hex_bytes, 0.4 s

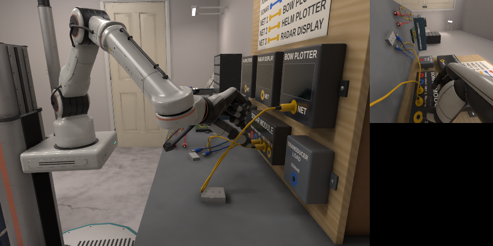R 184 193 665, 82 55 16, 6 -36 93, 13, tips 25 42 154, 25 91 156, 9 62 97, -14 60 82, -31 58 75. Base. Camera 1175, 0 23 97, 100 1 0

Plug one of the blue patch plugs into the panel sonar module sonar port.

82898B6EFA8960BAC7E6A8008008008008008007F68018478027F78438077F2847800800800
